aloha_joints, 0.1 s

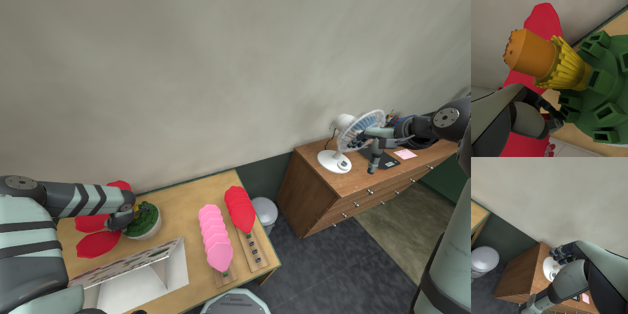R joints 161 -16 -55 114 -55 -20 -5, 454 -330 521, 0 0 -100, 100 0 0, 81, tips 13 -10 103, 18 89 104, 3 90 105, -11 90 102. L joints 110 49 18 104 59 28 25, 371 492 139, -20 9 -98, -40 -92 0, 3, tips 13 -30 104, 13 -53 105, 6 -38 52, -8 -36 47. Torso joints 840. Base. Camera 136 5 826, 71 2 -71, 3 -100 0
[1.919, 0.860, 0.322, 1.809, 1.037, 0.492, 0.440, 0.04, 0.013, -0.030, 0.104, 0.013, -0.053, 0.105, 0.006, -0.038, 0.052, -0.008, -0.036, 0.047, 2.802, -0.274, -0.964, 1.990, -0.961, -0.349, -0.079, 1.00, 0.013, -0.010, 0.103, 0.018, 0.089, 0.104, 0.003, 0.090, 0.105, -0.011, 0.090, 0.102, 0.840, 0.000, 0.000, 0.000]

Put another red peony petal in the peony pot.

[1.900, 0.857, 0.324, 1.800, 1.025, 0.496, 0.441, 0.00, 0.014, -0.043, 0.099, 0.015, -0.039, 0.100, 0.006, -0.038, 0.052, -0.008, -0.035, 0.048, 2.802, -0.274, -0.965, 1.990, -0.961, -0.349, -0.079, 1.00, 0.013, -0.010, 0.103, 0.018, 0.089, 0.104, 0.003, 0.090, 0.105, -0.011, 0.090, 0.102, 0.840, 0.000, 0.000, 0.000]
